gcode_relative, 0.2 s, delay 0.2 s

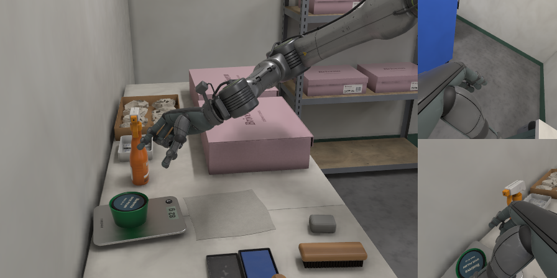R 502 -738 178, 71 -19 -67, -26 -97 0, 73, tips 18 -6 148, 18 118 149, 7 52 88, -12 48 78, -26 47 71. L 599 516 271, 75 -19 -63, -8 -98 19, 114, tips 18 13 147, 25 -124 148, 5 -124 149, -15 -125 145, -33 -123 122. Camera 1180 -6 650, -71 -58 -41, -63 78 -2

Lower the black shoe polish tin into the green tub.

M2
